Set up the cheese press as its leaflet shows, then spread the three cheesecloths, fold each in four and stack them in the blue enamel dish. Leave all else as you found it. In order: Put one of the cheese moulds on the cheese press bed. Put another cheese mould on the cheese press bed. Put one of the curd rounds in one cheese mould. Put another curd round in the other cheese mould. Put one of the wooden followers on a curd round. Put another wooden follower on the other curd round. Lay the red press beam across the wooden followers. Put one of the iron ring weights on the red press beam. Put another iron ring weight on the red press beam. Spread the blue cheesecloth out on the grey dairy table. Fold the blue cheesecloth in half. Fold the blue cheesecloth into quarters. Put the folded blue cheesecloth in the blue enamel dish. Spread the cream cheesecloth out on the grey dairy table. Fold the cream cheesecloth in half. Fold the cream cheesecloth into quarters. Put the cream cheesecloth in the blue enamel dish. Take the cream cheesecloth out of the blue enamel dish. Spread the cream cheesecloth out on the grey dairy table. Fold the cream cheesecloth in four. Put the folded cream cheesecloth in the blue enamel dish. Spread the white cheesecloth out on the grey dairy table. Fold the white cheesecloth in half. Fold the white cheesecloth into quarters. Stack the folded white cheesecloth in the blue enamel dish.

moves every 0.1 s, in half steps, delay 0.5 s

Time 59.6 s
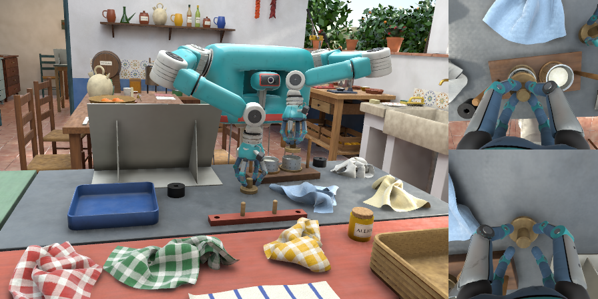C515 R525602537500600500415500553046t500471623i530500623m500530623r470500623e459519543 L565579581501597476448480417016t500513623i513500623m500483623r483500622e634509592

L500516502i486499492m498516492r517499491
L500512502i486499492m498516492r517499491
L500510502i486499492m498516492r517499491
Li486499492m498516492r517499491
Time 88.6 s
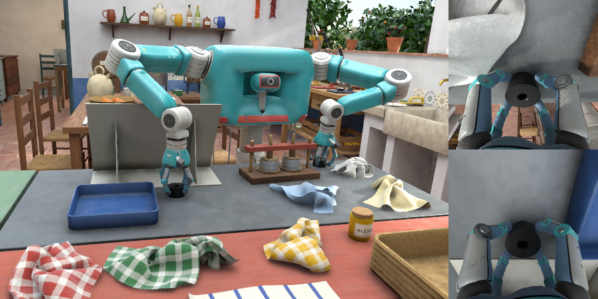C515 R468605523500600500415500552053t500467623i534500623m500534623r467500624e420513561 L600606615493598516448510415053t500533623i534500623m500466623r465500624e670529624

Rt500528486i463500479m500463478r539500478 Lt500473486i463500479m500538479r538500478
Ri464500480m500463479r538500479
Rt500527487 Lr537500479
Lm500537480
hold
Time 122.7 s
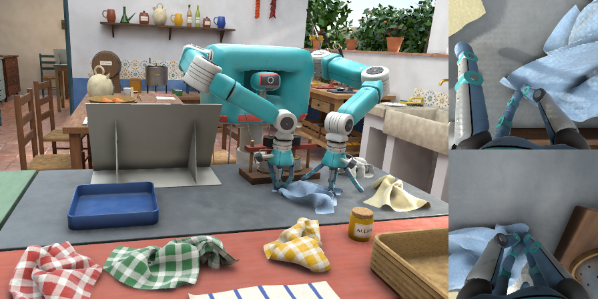C515 R550607541500600500528500596000t500493623i505500627m500506627r492500622e485521544 L592608545500600500455500411000t500504625i592500612m500491625r404500609e637526594

hold
R500504502 Lr503500502
R500498502 L500494502500498500500
R500490500500502500500 L500486502
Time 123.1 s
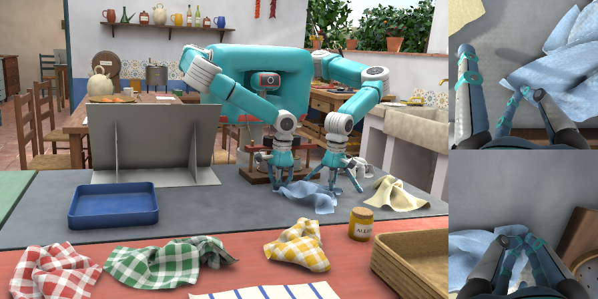C515 R550608541500600500528500596000t500496622i505500626m500504624r494500621e485522544 L592608545500600500455500411000t500503624i588500615m500491624r410500614e637526594

R498480500 L500476500500496500500r501500501
R498468501500502500500 L500468500500494500500r502500501
R498466501500502500500 L500466502500494500500r501500501
R500466500500502500500 L500466502500494500500
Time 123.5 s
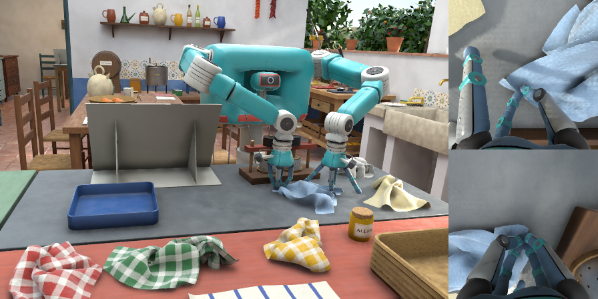C515 R550608541500600500528500596000t500496622i505500626m500504624r494500621e485521544 L592608545500600500455500410000t500503624i585500617m500491624r415500617e637525594

R500470500500502500500 L500470502500494500500r498500498
R498472500 L500472502500494500500
R498478500500502500500t500524480i462500459m500464462r531500471 L500476500
R500484500500502500500t500519486i468500470m500470473r525500480 L500482500500498500500
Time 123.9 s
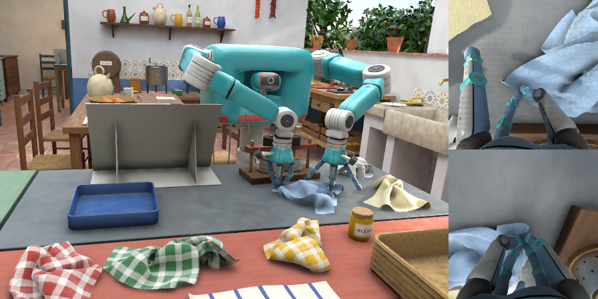C515 R549603541500600500530500595000t500496622i505500626m500504624r494500621e484518543 L592603545500600500459500409000t500503624i585500618m500491624r417500619e638522594

R500490502t500513491i476500480m500478482r517500488 L500490502500498500500
Rt500506496i486500489m500487490r507500495
Rt500501499i494500495m500495496r499500500
Rt500501499m500495496
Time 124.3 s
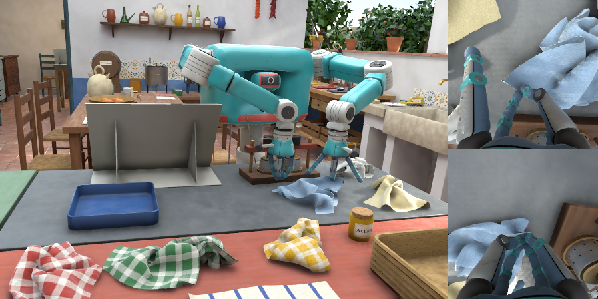C515 R549597540500600500531500595000t500496622i505500626m500504624r494500621e483515543 L592597545500600500463500407000t500503624i585500618m500491624r419500620e639519595

Ri493500496
Ri493500496
hold
R500498502500496500500 L500496502500496500500
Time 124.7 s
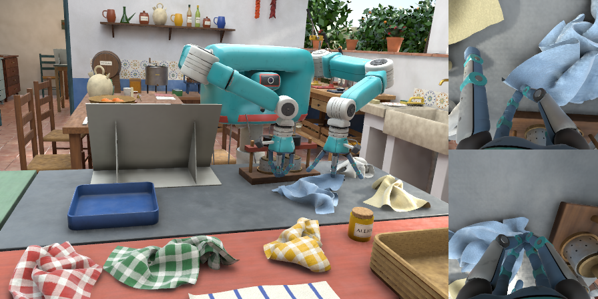C515 R549596540500600500532500595000t500495622i506500625m500506624r493500621e482514543 L592596545500600500464500407000t500503624i585500618m500491624r420500620e639518595

R500498502500488500500 L502494500500492500500
R500498502500478500500t500497500i500500499m500502499r496500501 L504490501500486500500
R500496500500472500500t500501500i499500499m500499499r500500501 L506488501500480500500
R502496500500468500500t500501500m500499500r500500501 L506488501498478500500
R501498502500468498500t500501500m500499500r502500501 L506486501498476500500
R500498502500468498500t500501500i497500499m500498500r503500500 L508486502500476500500
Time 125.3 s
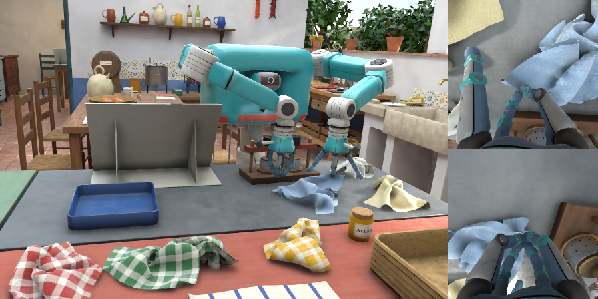C515 R549596540500600500530500596000t500494622i507500624m500507623r491500622e482515543 L593596545500600500465500406000t500503624i585500618m500491624r420500620e639518595

R500496500500468500500r504500500 L508486502500478500500
R500496500500468500500t500502500r505500500 L506488501500478500500
R501498502500468500500i499500499r506500500 L506488501500478500500
R500498502500468500500t500501498i494500496m500496497r506500496 L506488501500478500500
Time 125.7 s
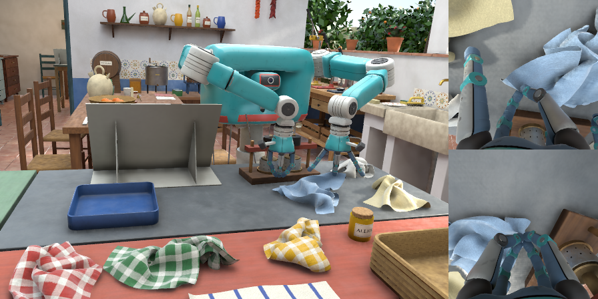C515 R549596540500600500509500600001t500493623i509500624m500508623r490500623e482515543 L594594545500600500479500402000t500503624i585500618m500491624r420500620e641517595

R500498500500468500500t500502497i492500495m500495496r507500495 L506486501500476500500
R500498500500470500500i492500496 L506486501500478500500
R500498502500472500500 L506488501500480500500
R500496502498478500500t500502499 L503490503500484500500
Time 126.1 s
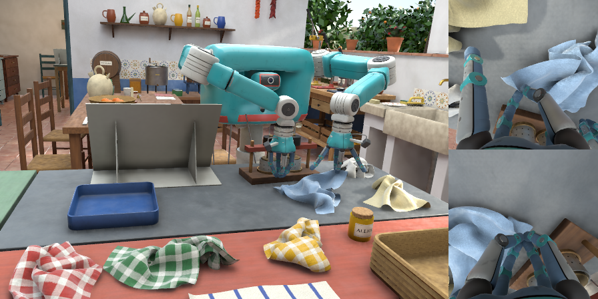C515 R550596540500600501485500599001t500493623i509500625m500508624r491500625e482515543 L595592545500600500496500400000t500503624i585500618m500491624r420500620e642515596

R500496502498484500500 L501492502500488500500
R500496500500490500500
Ri494500497
hold
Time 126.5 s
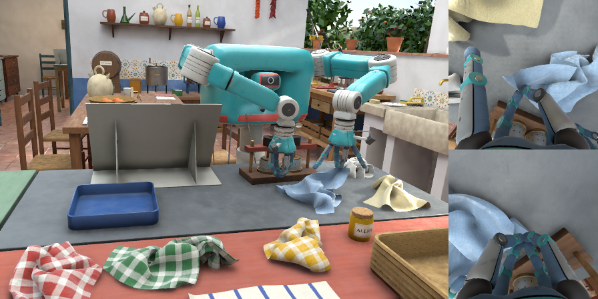C515 R550596540500600501462499593001t500493622i507500624m500507622r492500623e483515543 L597589545500600500513500401000t500503624i585500618m500491624r420500620e643514596

hold
hold
hold
R500498502t500499500i497500499m500498499r502500499 L500496500
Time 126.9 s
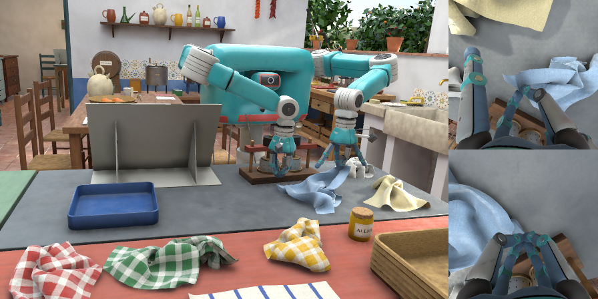C515 R550596540500600500452500588001t500493622i507500624m500507622r492500623e483515543 L597588544500600500520500402000t500503624i585500618m500491624r420500620e643514597

Rt500487504i520500506m500514505r486500505
Rt500461508i554500505m500536508r449500505 L500496502
Rt500446504i577500491m500552505r423500492
Rt500454499i568500482m500549499r430500484
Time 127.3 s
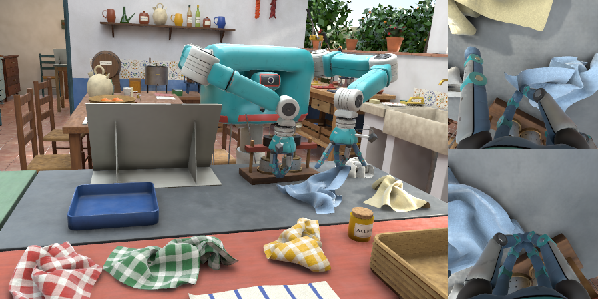C515 R550596540500600500452500588001t500493622i507500624m500507622r492500623e483515543 L597589545500600500520500402000t500503624i585500618m500491624r420500620e643514597

Rt500468494m500533495
Rt500484495m500522493r478500486
Rt500491496m500512495r488500491
Rt500497498
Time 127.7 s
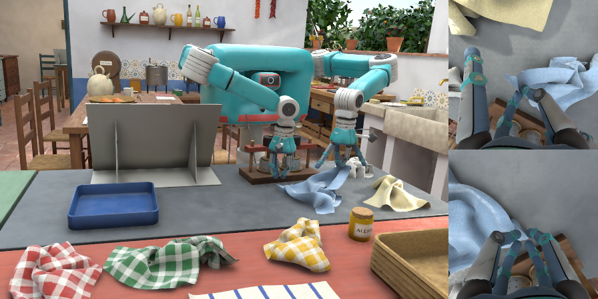C515 R550596540500600500453500588044t500469629i538500632m500527629r466500630e483515543 L597589545500600500520500402000t500503624i585500618m500491624r420500620e643514597

R500498502t500507500i507500494m500495499
R500500502t500514500i506500495m500488499
R500502502t500513500m500489500
R500504502t500509499m500490499
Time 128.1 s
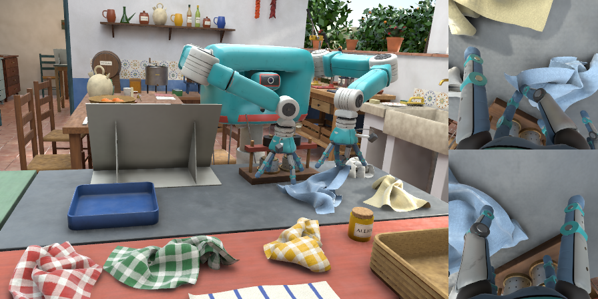C515 R550596540500600500453500588126t500429624i589500614m500569625r409500613e483515543 L597589545500600500520500402000t500503624i585500618m500491624r420500620e643514597

R500506502t500506500m500489500
R500506502t500505500m500489500
R500506502t500505500m500488500
R500506502t500506500m500488500
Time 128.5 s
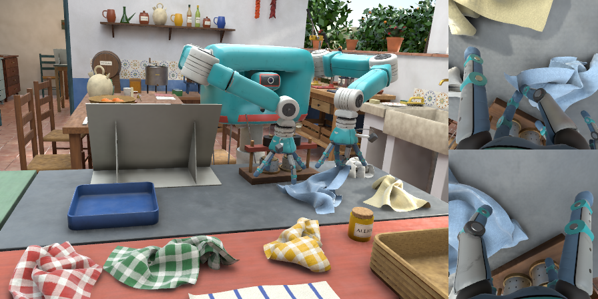C515 R550597540500600500453500588113t500437624i595500610m500564624r404500609e483516543 L597589545500600500520500402000t500503624i585500618m500491624r420500620e643514597

R498504501t500507500m500488500
R498504501t500508500m500488500
R500504502t500508500m500488500
Rt500508500m500488500
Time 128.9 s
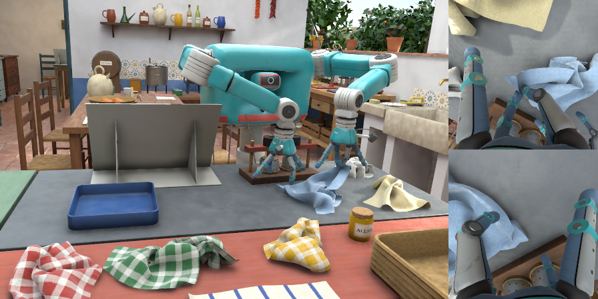C515 R550598540500600500453500588093t500445623i596500609m500552623r404500609e483517543 L597589545500600500520500402000t500503624i585500618m500491624r420500620e643514597

R500498502t500510500m500488500
Rt500512500m500492500
Rt500512500m500494500
Rt500512500m500496500
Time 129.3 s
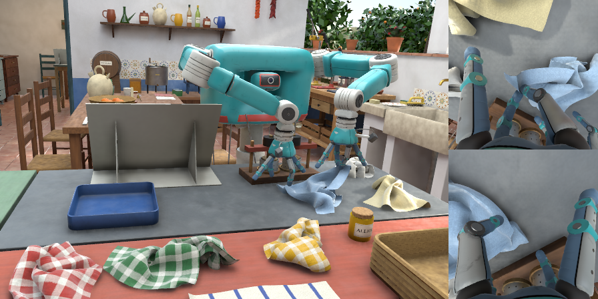C515 R550600540500600500453500588071t500454623i596500609m500538623r404500609e483518543 L597589545500600500520500402000t500503624i585500618m500491624r419500620e643514597

Rt500503499m500494498
Rt500511496i498500502m500481492r502500501
Rt500503500i500500499m500499500r500500499
R500498502t500509497i499500501m500490496r501500501
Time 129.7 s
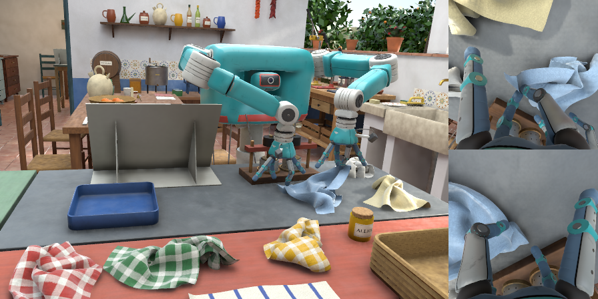C515 R550600540500600500453500588047t500466623i596500609m500526623r404500609e483518543 L597589545500600500520500402000t500503624i585500618m500491624r419500620e643514597

Rt500498502i501500499m500509504r498500499
Rt500499501i503500498
Ri502500498
Rt500499501m500504501
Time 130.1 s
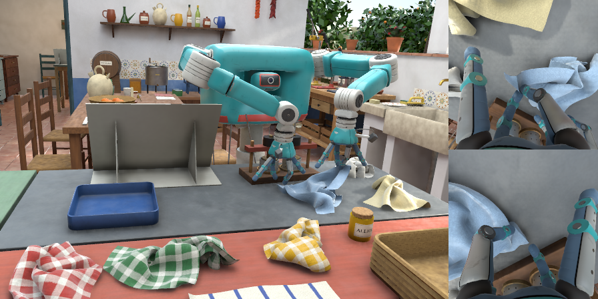C515 R550600540500600500453500588025t500477621i596500609m500515620r405500610e483518543 L597589545500600500520500402000t500503624i585500618m500491624r419500620e643514597

Rr499500499
hold
hold
hold
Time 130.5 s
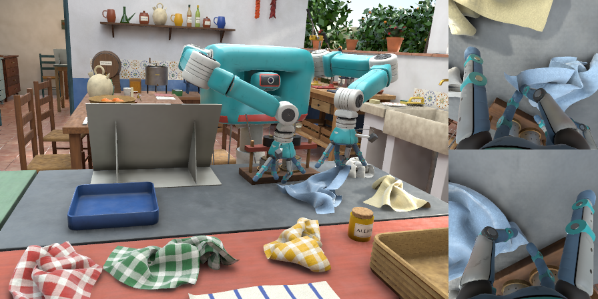C515 R550600540500600500453500588029t500478622i595500609m500520623r404500609e483518543 L597589545500600500520500402000t500503624i585500618m500491624r419500620e643514597

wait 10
R503500505500504500500
R507502512500508500500
R512504517500512500500
R516508520500514500500
R512514517500512500500
R509520515500508500500
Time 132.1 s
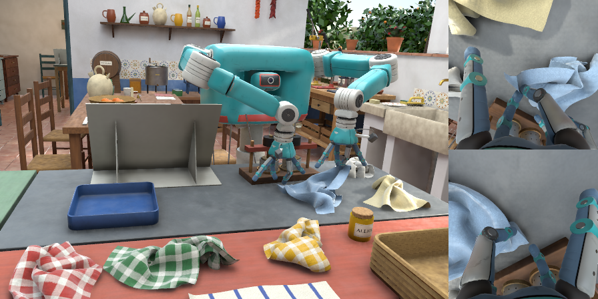C515 R550601540500600500453500589032t500477623i596500608m500523623r405500609e484518543 L597589545500600500520500402000t500503624i585500618m500491624r419500620e643514597

R506520510
R503520505
R501516502
R500510502
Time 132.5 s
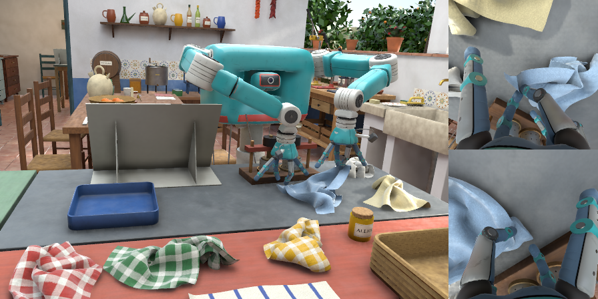C515 R553603544500600500462499592032t500477623i596500608m500523623r405500609e487520544 L597589545500600500520500402000t500503624i585500618m500491624r419500620e643514597

hold
hold
hold
R500500502t500504500m500496500
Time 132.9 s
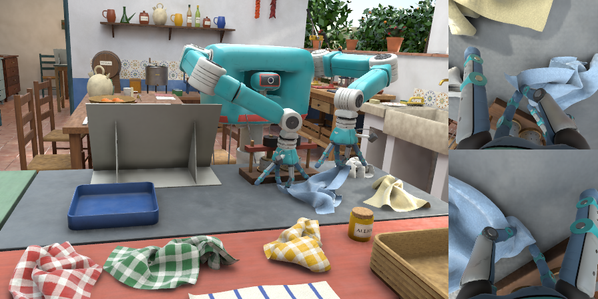C515 R554608545500600501463499593032t500477623i596500608m500523623r405500609e488523545 L597589545500600500520500402000t500503624i585500618m500491624r419500620e643514597

Rm500495500
Rt500504500m500495500
Rt500504501m500494500
Rt500504501m500494500
Rt500504501m500494500
